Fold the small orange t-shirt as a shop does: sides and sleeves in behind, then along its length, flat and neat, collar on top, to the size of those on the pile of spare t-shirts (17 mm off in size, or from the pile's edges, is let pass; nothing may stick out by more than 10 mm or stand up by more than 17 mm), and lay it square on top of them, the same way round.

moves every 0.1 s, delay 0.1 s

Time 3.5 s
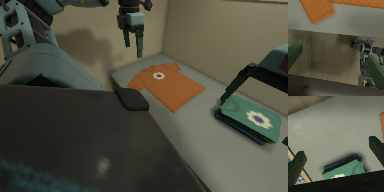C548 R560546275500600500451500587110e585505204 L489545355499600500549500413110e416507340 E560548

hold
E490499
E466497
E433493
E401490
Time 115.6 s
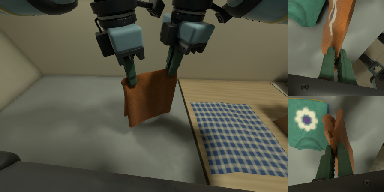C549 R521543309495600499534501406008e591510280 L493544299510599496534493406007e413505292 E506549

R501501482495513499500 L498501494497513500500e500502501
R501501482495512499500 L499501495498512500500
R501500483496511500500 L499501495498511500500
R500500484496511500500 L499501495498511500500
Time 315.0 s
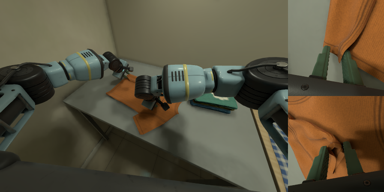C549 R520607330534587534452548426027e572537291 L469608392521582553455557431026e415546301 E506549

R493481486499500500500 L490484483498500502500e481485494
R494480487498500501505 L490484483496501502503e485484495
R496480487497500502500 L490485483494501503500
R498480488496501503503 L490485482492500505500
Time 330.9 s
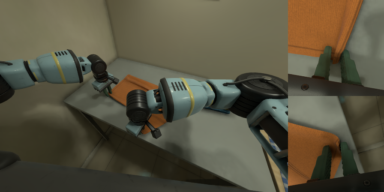C549 R498613293502600503445504417018e573547291 L444614351497600505445503416017e396539293 E506549

R500503499
R500503499499500501494 L500502500500500500494
R500503499499500501494 L500501500500500500494
hold
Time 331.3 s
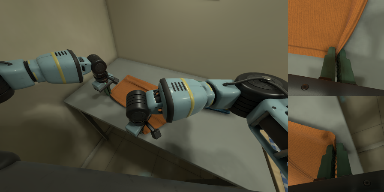C549 R498613293502600503445504417005e573547291 L444614351498600505445503416005e396539293 E506549

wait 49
R501500500
R501498500 L500500501500500501500
R501494501 L500498501
R501490502 L500497501499500501500
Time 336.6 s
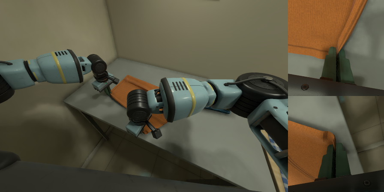C549 R498612293501600503445503417003e573547291 L445614351497600505445503416003e396539293 E506549

R501487503499500500500 L500496501499500501500
R502486503 L500495501500501502500
R503484505499500501500e505488500 L500494501500500502500
R504482505498499501500 L501494501500500502500
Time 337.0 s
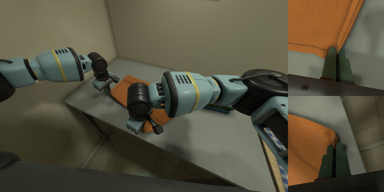C549 R499606294501600502445502417003e574544291 L444612351495600505445501417003e397538293 E506549

R505481506498500502500 L501493501500500502500
R505480508498500502500 L501492502501500502500
R505480509499500503500 L501493503502500502500
R506481510499500505500 L502493503502500503500
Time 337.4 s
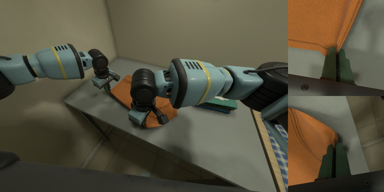C549 R501597297498600499445498416003e578539290 L445608352492600505445500417003e398536294 E506549

R508482511499500505500 L502494503501500503500
R508482512499500505500 L502494503501500502500
R508484512498500505500 L502494504501500502500e506492502
R508485513498500504500 L502493504e506492502
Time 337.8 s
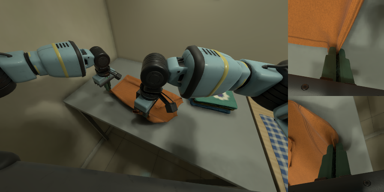C549 R504589302490599497446492416003e584537289 L446606353488599507445500417003e400535295 E506549

R509487514498500502500 L503494505e506497503
R510487514497500502500 L503496504
R510487516497500502500 L503495505499500501500
R511487517498501502500 L503493506499500501500
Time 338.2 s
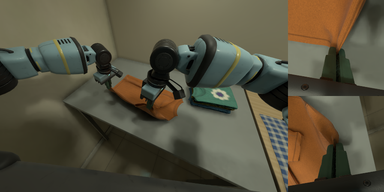C549 R507584307487599494446487417003e588536288 L447604355487599508445499417003e402533296 E506549

R512490517498500501500 L503495506498500501500
R512492518498500501500 L503496506498500501500
R511495518498500501500e502496499 L503498506498500501500
R512499518 L504499506498500501500
